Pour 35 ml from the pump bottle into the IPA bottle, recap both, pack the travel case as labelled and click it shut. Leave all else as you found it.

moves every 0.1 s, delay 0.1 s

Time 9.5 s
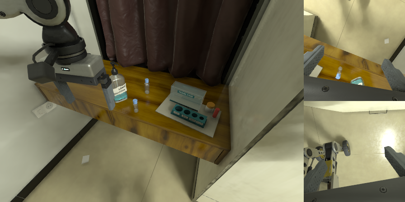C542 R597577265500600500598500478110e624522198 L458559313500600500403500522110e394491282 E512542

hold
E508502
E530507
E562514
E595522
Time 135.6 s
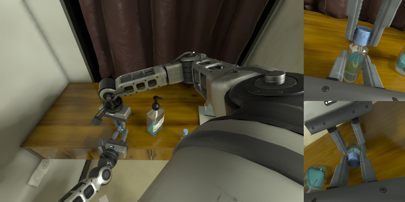C545 R470625333500600501405500530021e540557344 L471636337519517597598500481029e436590227 E452545

hold
hold
hold
hold
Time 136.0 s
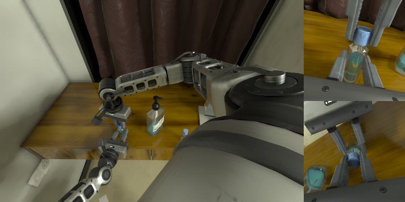C545 R470625333500600501405500530021e540557344 L471636337519517597598500481029e436590227 E452545

hold
hold
hold
hold
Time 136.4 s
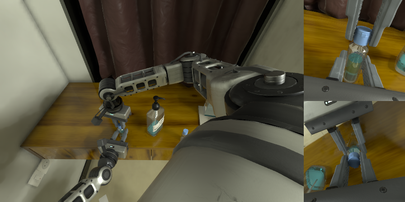C545 R470625333500600501405500530021e540557344 L471636337519517597598500481029e436590227 E452545

hold
hold
hold
hold
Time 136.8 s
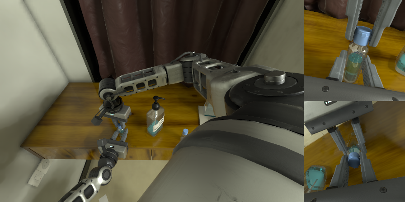C545 R470625333500600501405500530021e540557344 L471636337519517597598500481029e436590227 E452545

hold
hold
hold
hold
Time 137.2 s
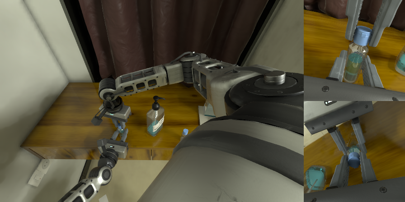C545 R470625333500600501405500531021e540557344 L471636337519517597598500481029e436590227 E452545

hold
L500500501500499500533
hold
hold
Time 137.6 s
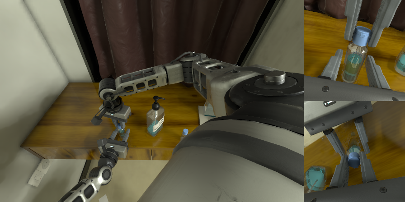C545 R470626333500600500405500531021e540557344 L471636337519517597598500481059e436590227 E452545

hold
R500498500 L499500498
R500492500 L499499494
R500481500 L497499487e491501488
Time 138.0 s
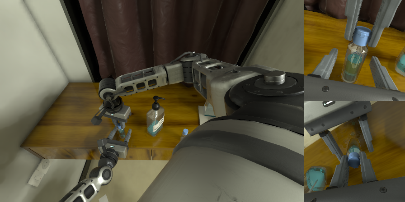C545 R470625333500600500405500532021e540557344 L471636337518517597598500482062e436590227 E452545

R500466500 L496497477e486503479
R500455500 L495495471e483504471
R500449500 L495495469e483504469
R500446500 L495495472500500500500e485501473
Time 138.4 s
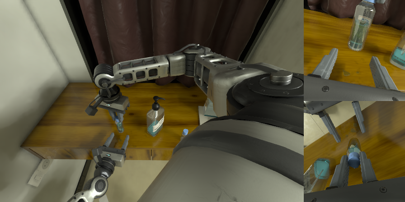C545 R470610333499600501405499532021e541552345 L469635327518517597598500482062e431592218 E452545

R500445500 L497496480
R501445500 L498497489
R504447503
R513455508 L500500499
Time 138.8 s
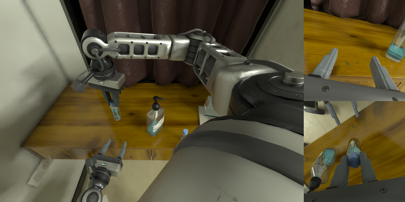C545 R470586333500600501405499532021e540543347 L468633319518517597598500482062e426592210 E452545

R529473516
R541490523
R546502526
R547509527
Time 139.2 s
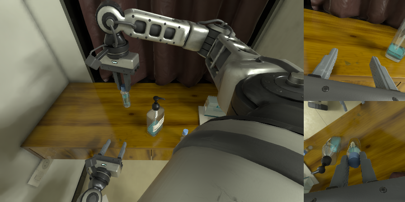C545 R484576341499600501405499532021e551538347 L468633319518517597598500482062e426592209 E452545

R547511527
R547510527
R547510526
R547510526
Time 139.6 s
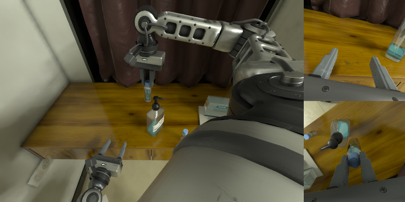C545 R504580352500600500405499532021e572536341 L468633319518517597598500482062e426592209 E452545

R547510527
R547510526
R547510524
R549510519
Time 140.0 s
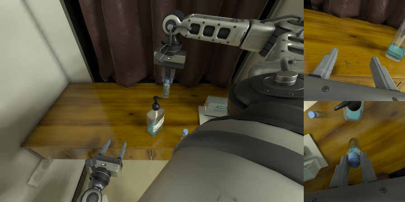C545 R525585364500600500405500532021e588532331 L468633319518517597598500482062e426592209 E452545

R551510509e526489474
R552510498e527490469
R551510488e526488465
R551510482
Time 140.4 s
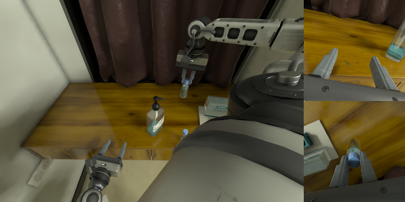C545 R547589366500600501405499532021e599527320 L468634319518517597598500482062e426592209 E452545

R551510480
R550509480
R550509481
R550510481e511493464
